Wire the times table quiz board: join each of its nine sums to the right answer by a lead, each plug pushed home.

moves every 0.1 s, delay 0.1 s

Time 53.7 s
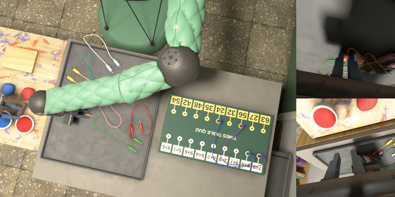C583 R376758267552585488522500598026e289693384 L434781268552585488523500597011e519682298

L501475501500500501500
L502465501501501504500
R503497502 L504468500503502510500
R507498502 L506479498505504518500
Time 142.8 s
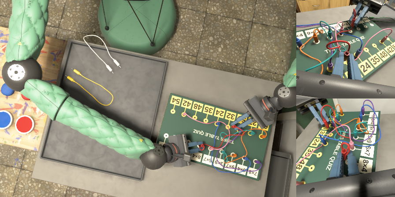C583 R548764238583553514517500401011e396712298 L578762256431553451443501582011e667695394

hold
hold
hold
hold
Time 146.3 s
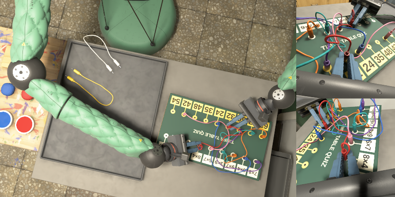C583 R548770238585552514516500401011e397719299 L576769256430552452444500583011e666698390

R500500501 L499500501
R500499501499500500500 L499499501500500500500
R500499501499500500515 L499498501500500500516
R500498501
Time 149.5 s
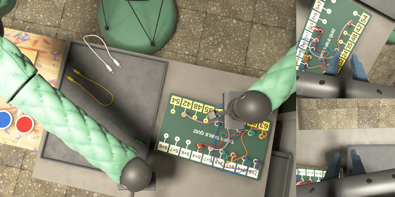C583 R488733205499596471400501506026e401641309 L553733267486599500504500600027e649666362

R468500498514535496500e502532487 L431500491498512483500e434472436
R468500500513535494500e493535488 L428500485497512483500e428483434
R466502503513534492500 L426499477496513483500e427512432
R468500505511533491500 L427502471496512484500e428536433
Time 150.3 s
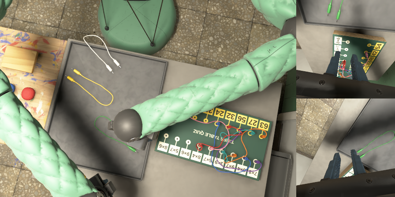C583 R463734206510599505449501586026e389651307 L497737247531594488537499593027e594662314

R469500508505535486500 L471551485493511487500
R472500507503535485500 L490556494493509490500
R474503507501535485500 L501552499495506493500e479526489
R478506508499534486500e460505517 L503542501497503497500e486523492
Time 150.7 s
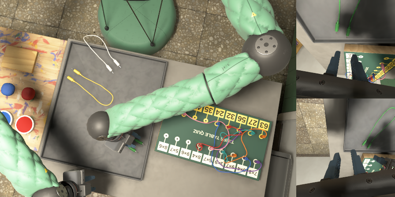C583 R450735208533595500498500600026e368652312 L486759242545586475550499587027e573668304

R483519508497533486500e467507514 L503526501
R490533506496531487500 L502512501
R496543504497523491500 L502502500
R500543502498514495500
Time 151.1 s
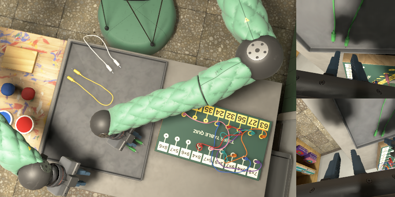C583 R444746210545586478543500590026e352652321 L486768242546585473551500586027e570673303

R501532501498507498500
R501518502499503499500
R501505502
hold
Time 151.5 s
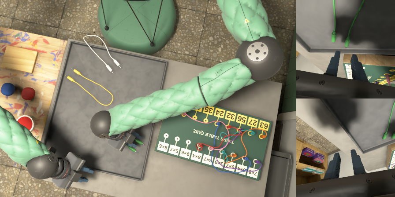C583 R443758211546585473551500586026e351655320 L487769241545585473551500586027e570673303

hold
hold
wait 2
R502498501 L501499501
R503498501 L502499501
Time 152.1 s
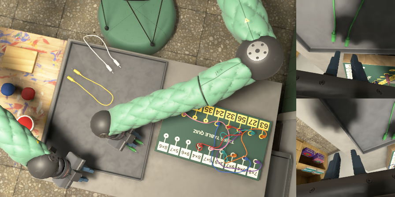C583 R444758211546585473551500586026e351655320 L487769241545585473551500586027e570673303

L503499501
L502499501
hold
hold
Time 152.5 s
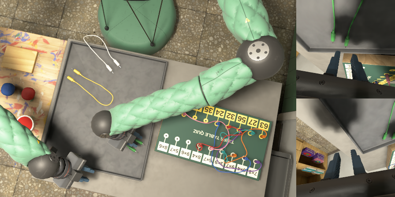C583 R444758211546585473551500586026e352655319 L487769241545585473551500586027e570673303

L503501499500497500500
L504504497500495500500
L504512497500496500500
L502519499
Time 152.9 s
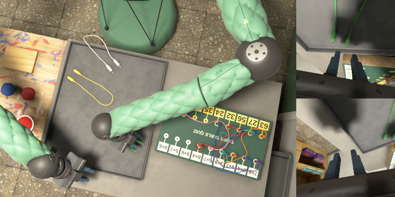C583 R444758211546585473551500586026e352655319 L488770240547585475548500588027e570674302

L501524501
L501522501
L501515501
L501508501
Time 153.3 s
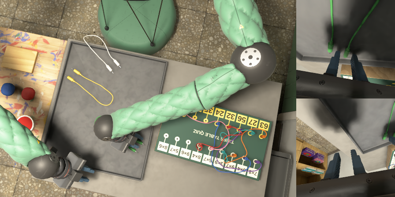C583 R444758211546585473551500586026e352655319 L488780240547585476547500588027e568680301

hold
hold
R501498501 L501499501500500500474
hold
hold
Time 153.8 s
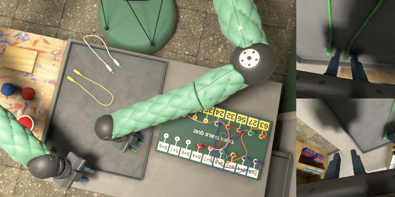C583 R444758211546585473551500586026e352655319 L488781240547585475547500588027e568681301

hold
hold
hold
hold
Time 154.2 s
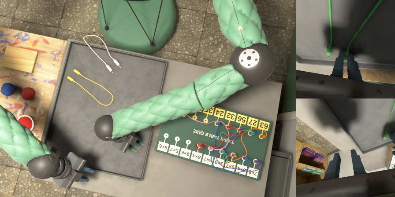C583 R444758211546585473551500586026e352655319 L488781240547585475547500588011e568681301

hold
L501495502
L501488502
L501476501500499501500
L501467501500498502500
L502468501503494507500
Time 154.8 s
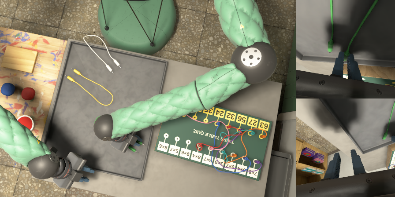C583 R444758210546585473551500586026e352655319 L488777240547585476547500588011e569679301

L503476500505489512500
R503498502 L505487500507483518500
R506499503 L506493500508479522500
R517499510 L507496500507477526500
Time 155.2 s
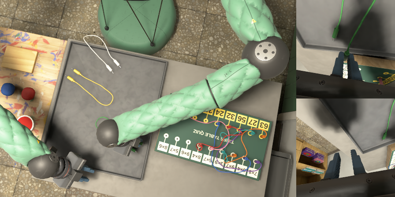C583 R444758211546585473551500586026e352655319 L489767240536592487533501594011e577678304

R529498517 L508496500504476527500e540528512
R544497526 L509495501502476528500e544528516
R552496531 L509495501500477528500e546528520
R557498534 L509497501497477528500
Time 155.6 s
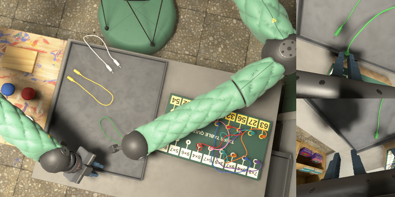C583 R455758217546585473551500586026e358649318 L492766240501600499500501600011e595687310

R555499532 L508497501495476527500
R547501527 L508496501493476527500
R533507520 L508497502491478526500
R519516512 L507498503490480522500
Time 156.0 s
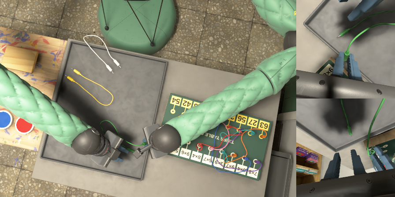C583 R477758230546585473551500586026e375638317 L495765240465593487466500594011e616697322

R507524506 L505498503490483518500
R501523502 L502499503493488512500
R498514501 L500498502496494507500
R499506501
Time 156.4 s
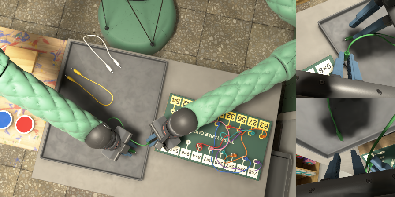C583 R482767233546585473551500586026e382640314 L498764240449578465444500583011e628704332

hold
hold
hold
hold
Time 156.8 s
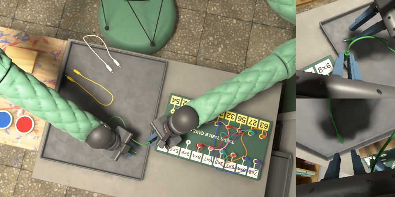C583 R482769233546585473551500586026e383640313 L498764241447577463443500582011e630705334

L499499501
R498498501 L498499501
R497498501 L497499501
hold
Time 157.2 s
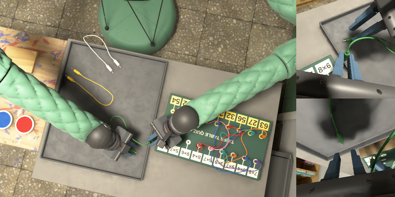C583 R482769233546585473551500586026e383640313 L498764240447577463443500582011e630705334

hold
R499499502
hold
R499499501500499500500
R499501499500496500500
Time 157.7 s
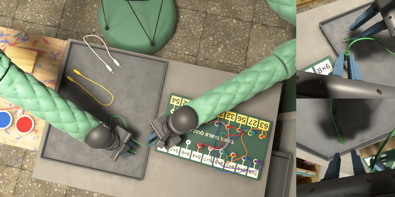C583 R482769233546585473551500586026e383640313 L498764240447577463443500582011e629705333

R498506498500493500500
R497514498500493500500e481542488
R497520499500494500500
R498523500
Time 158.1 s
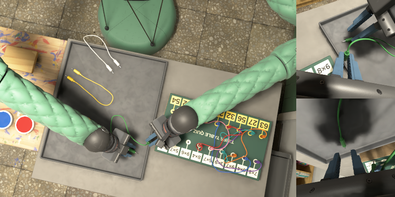C583 R481773232548585477543500590026e377649311 L498764240447577463443500582011e629705333

R501521501
R501514501
R500507502 L499498502
hold
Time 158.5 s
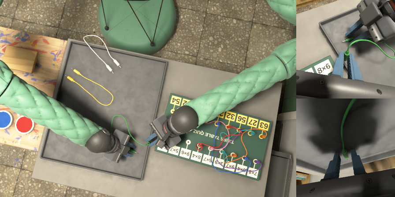C583 R481781231548585478541500591026e377656308 L498764240447577463443500582011e629705333

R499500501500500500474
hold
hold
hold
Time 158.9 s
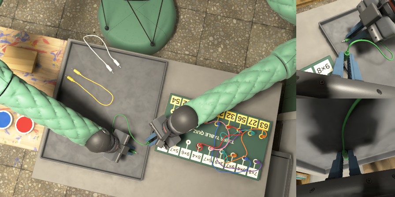C583 R481781232548585478541500591011e377656308 L498764241447577463443500582011e629705333

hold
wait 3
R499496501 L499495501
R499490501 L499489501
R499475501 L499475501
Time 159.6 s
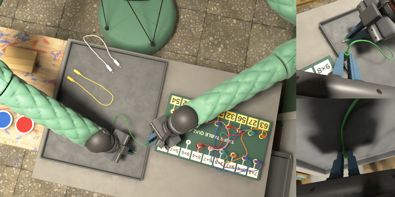C583 R481781231548585478541500591011e377656308 L498764240447577463443500582011e629705333

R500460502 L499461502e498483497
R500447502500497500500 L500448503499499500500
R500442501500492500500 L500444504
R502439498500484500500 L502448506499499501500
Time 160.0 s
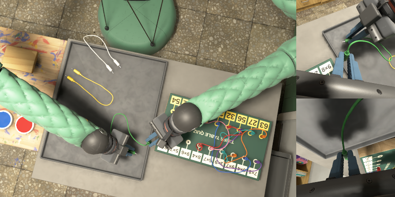C583 R481764232548585480539500592012e373649312 L498747241447576462442501581011e630698334

R505441497500476500500 L504458509499499502500
R510447496500469500500 L507473511499498502500
R514457496500466499500 L508486513499498502500e508497508
R517472497501465499500 L509494515498498503500
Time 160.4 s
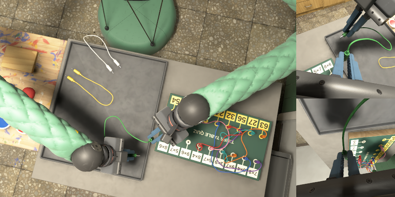C583 R484741230552585498503501600011e365654314 L500732245447574460440500580011e634692337

R518485497501464500500 L509497515498498503500
R519496498500464500500 L508500515498498502500
R519498497500464500500 L508498515498498502500
R518499498500466500500 L507498515498498503500
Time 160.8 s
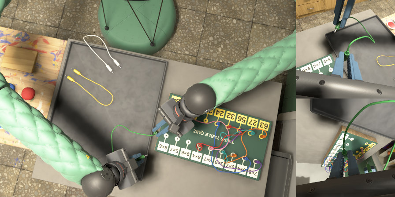C583 R492736228546585525453500588011e376665306 L504732250445571456438500578011e639692343

R519499499500466500500 L507498515498498503500
R519499499500465500500 L507499515498498502500
R519499499500465500500 L508498515498498502500
R520499500499465500500 L507498514498498502500
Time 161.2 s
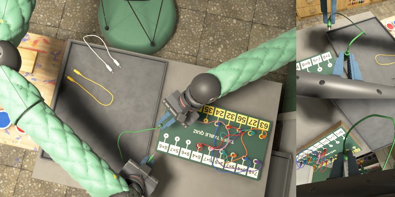C583 R500735227529585545416500554011e397673299 L508732256444568452435500576011e644694350

R520499501499466501500 L507498512498498502500
R521499503498465501500 L506498512498498502500e506504509
R521499505496465501500 L507498511498498503500e507504510
R521498507489465500500 L506498511498498502500e508504510
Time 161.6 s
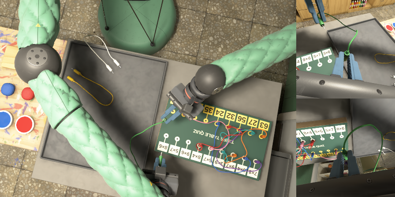C583 R509736227504585552400500507011e423677298 L511731261443565449433500574011e649695355

R521496507483465498500 L506499510498498502500e506504508
R520495508477465494500 L505498509498498502500
R519495509475466490500 L504498508498498502500
R519495510475465485500e474480502 L505499507498498502500
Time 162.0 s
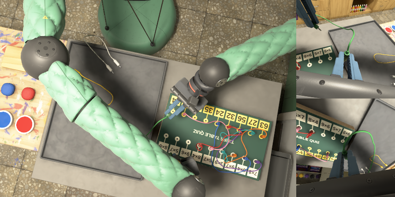C583 R518735230488596526409500458011e430669300 L514731264443561445431500572011e652696360

R520495511477465482500 L505499507498498502500
R520496512480466479500 L506499507498498502500
R520496512483466477500 L506499506497498502500
R518497511486466475500 L506499507497497502500
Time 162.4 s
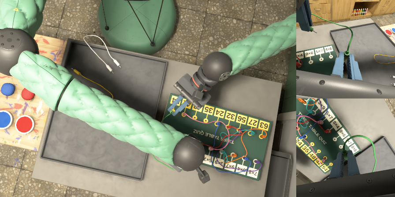C583 R527733234510599493442500419011e413661301 L517731267443558442429500570011e655698365

R517497512489465473500 L505500507498497502500
R516500511493466472500 L505502507498498502500
R515505510496467471500 L506506507498498502500
R511517508499472471500e481584496 L505518506498498502500
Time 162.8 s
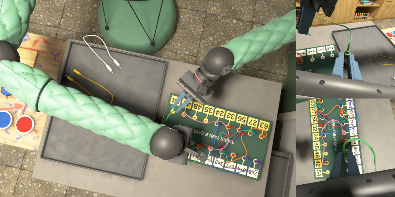C583 R534733239549587494489500401011e395676299 L520732270444554438426501567011e657700370

R507528506501479472500e488582501 L503528504498498502500
R503541503502487474500 L502541503498498502500
R500548501503494477500 L501548502498498502500e499524501
R498549501503498484500 L500548502498499501500
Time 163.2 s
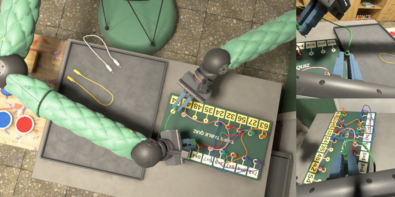C583 R537746241577563512516499401011e387707300 L521746271444551435424500565011e659706373

R498543501502500491500 L499541502
R498529502501501496500 L499527502
R499516502 L499514502
L499505502
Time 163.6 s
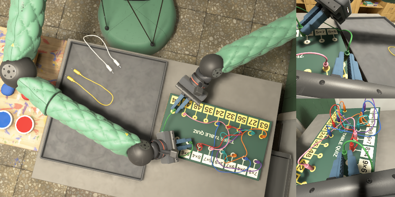C583 R537762241584553514516500401011e385729304 L522762271444549434424500565011e658715374

R499500501
hold
hold
hold
hold
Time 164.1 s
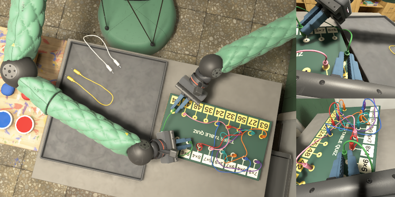C583 R537763241584553514516500401011e385730304 L522763271444550434424500565011e658716374

L499498501
L500497501
hold
L499498501
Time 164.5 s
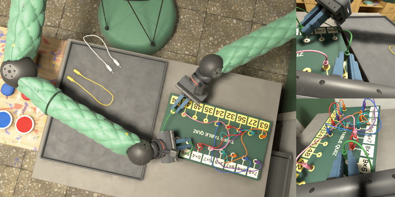C583 R537763241584553514516500401011e385730304 L522762271444550434424500565011e658716374

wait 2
L499499501
L499499501500500501500
L499500501
R499499500 L499502501
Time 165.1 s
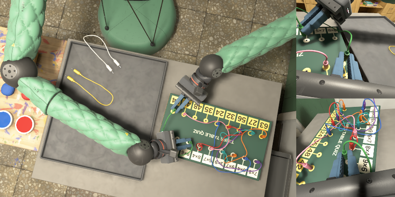C583 R537763241584553514516500401011e385730304 L522763271443549434424500565011e658716374

R498500500 L499503500
R498502501500500501500 L499504500
R499503501 L499504501
R500503501 L499504501
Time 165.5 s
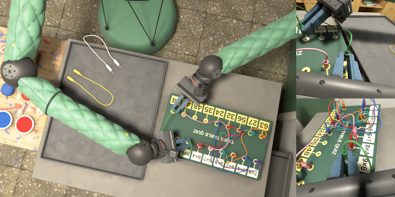C583 R537764241583554514516500401011e385730304 L522765271443549434424500565011e658717374

R499504501 L499504501
R499504501 L498505501
R499505501 L498505502e497502495
R499506501 L499505501
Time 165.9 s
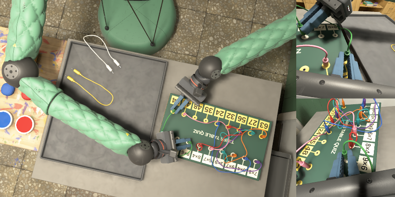C583 R537766241583554514516500401011e386731304 L521767271443549434424500565011e657719374

R499507501 L500506501
R499507501 L500507501
R499507501 L500507501
R499509501 L500508501
